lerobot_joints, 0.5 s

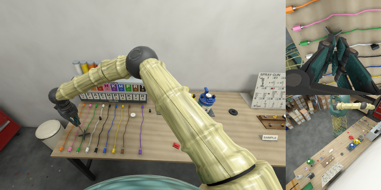R joints 103 -22 60 74 -66 -62 29, 594 425 149, -1 0 -100, 84 -55 0, 7. Torso joints 764. Base. Camera 133 0 817, 73 0 -68, -1 -100 0
{"j1.pos": 102.6, "j2.pos": -21.6, "j3.pos": 60.2, "j4.pos": 74.0, "j5.pos": -66.4, "j6.pos": -61.7, "j7.pos": 29.3, "grip.pos": 6, "t1.pos": 763.6, "forward.pos": 0.0, "left.pos": 0.0, "turn_left.pos": 0.0}

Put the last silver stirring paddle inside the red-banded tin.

{"j1.pos": 107.6, "j2.pos": -17.8, "j3.pos": 64.4, "j4.pos": 77.6, "j5.pos": -64.4, "j6.pos": -65.1, "j7.pos": 29.7, "grip.pos": 0, "t1.pos": 764.7, "forward.pos": 0.0, "left.pos": 0.0, "turn_left.pos": 0.0}
